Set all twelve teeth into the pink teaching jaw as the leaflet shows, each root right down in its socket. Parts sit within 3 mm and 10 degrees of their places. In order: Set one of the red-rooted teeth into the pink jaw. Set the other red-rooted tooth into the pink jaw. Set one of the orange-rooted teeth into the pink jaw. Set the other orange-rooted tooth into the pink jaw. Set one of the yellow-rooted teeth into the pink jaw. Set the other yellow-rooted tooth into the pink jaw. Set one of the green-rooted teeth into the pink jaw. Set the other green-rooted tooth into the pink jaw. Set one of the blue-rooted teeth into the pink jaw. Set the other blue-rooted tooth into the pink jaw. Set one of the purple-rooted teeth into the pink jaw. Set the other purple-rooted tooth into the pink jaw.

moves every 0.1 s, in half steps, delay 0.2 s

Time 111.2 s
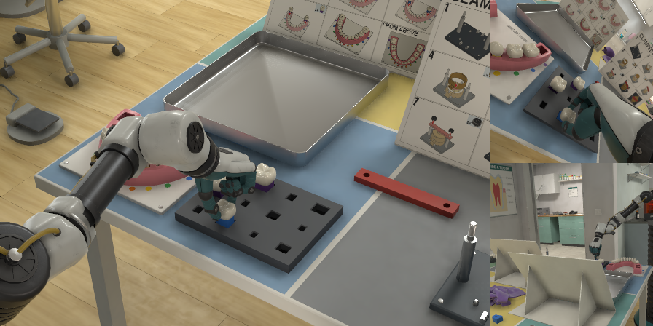C537 R490705498506600496558500581014t515526624i515566626m507544569r490540561l479540555e430656411

R456440549500540500500m500500497r500501497l500501498
R440466569500542500500
R430482580500542500500m500500497
R428490584500542500500m500501498r499501498l500501499
R428494584498542500500
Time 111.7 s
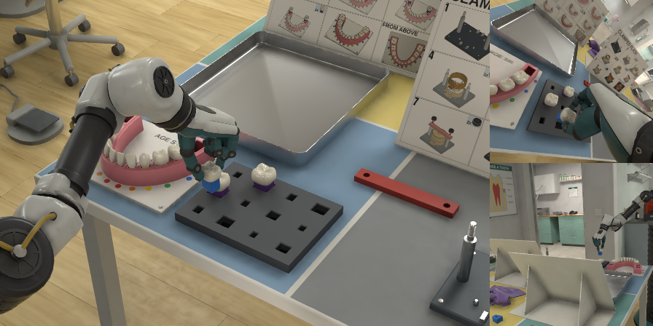C537 R482691507505600495579499561014t515526624i515566626m507544565r490541558l479541552e422669430

R426494582498542500500
R426494582498542500500m500500499r500502499
R426492580500542500500
R426492580500540500500
R426492580498540500500
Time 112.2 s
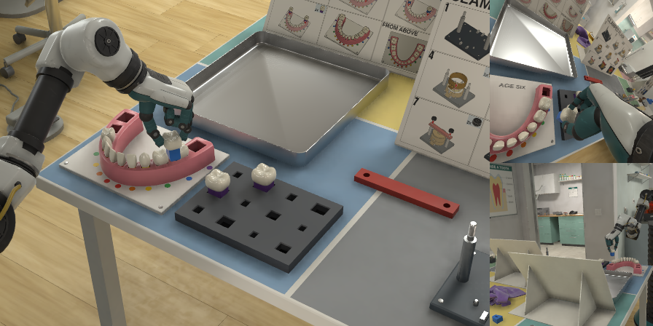C537 R465690527502600494595500530014t515526624i515566626m507545563r490543556l479541551e398676465

R426492580498540500500
R428490580500542500500
R428492578500542500500
R433502573500540500500
R442524564500538500500
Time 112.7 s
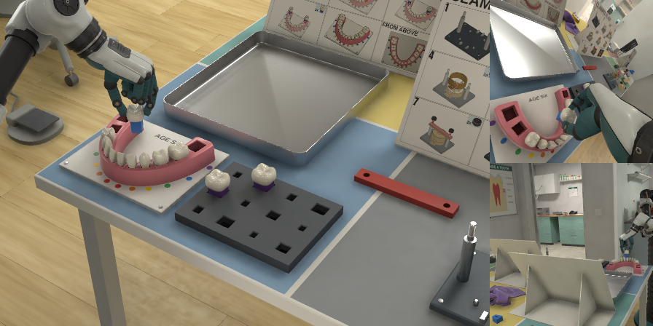C537 R446689548499600493600500492014t515526624i515566626m507545563r490543556l479541551e383666488

R459538544500530500500
R477544522502518500500
R491534505502508500500
hold
R498502498
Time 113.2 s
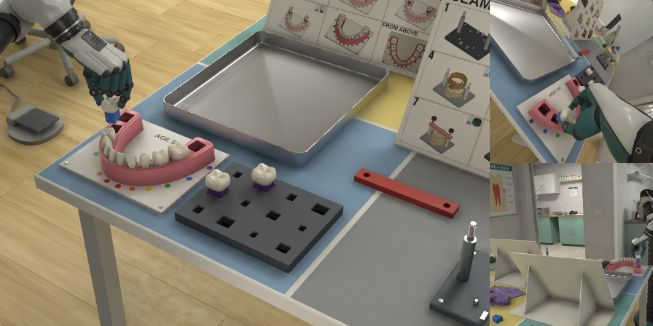C537 R438696558498600493596500471014t515526624i515566626m507545563r490543556l479541551e379658496

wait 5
R498496498
hold
hold
R496496498
hold
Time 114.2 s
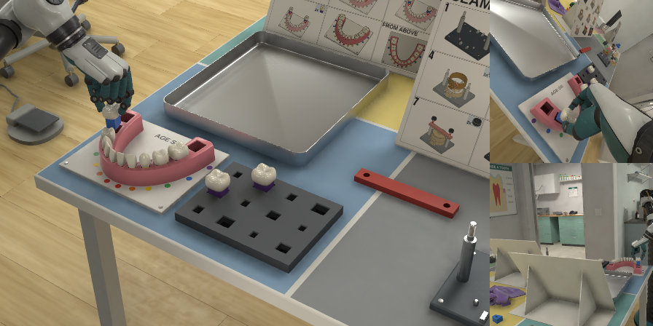C537 R438698557498600494596500471014t515526624i515566626m507545563r490543556l479541551e379658496

hold
R498498498
R500500498
R500504498
R498506498
R496508500
R496508500
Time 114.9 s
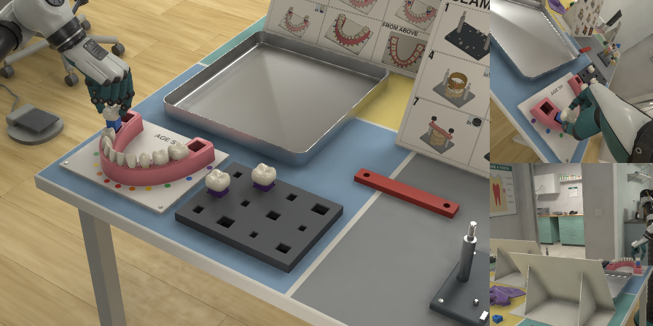C537 R438699557498600493596500471014t515526624i515566626m507545563r490543556l479541551e380658495

R498508500
R498508498
R498508498
R498508498
R498508500
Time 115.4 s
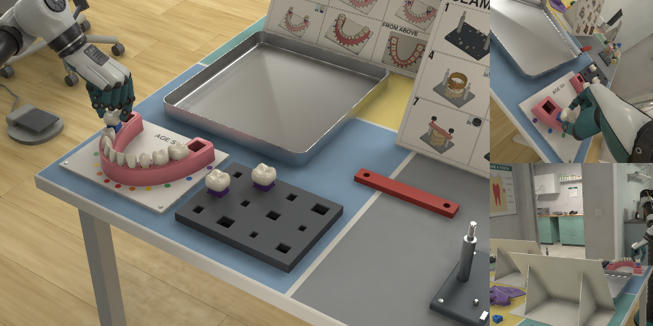C537 R438702557498600493596500471014t515526624i515566626m507545563r490543556l479541551e380659495

R498508498
R496508498
R496508498
R496510500
R498508500
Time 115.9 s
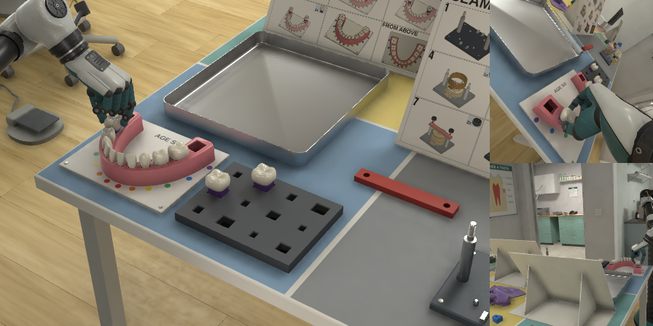C537 R438705557498600494596500471014t515526624i515566626m507545563r490543556l479541551e380659495

hold
R498496500
R498496498
hold
Rt500511497i502489497
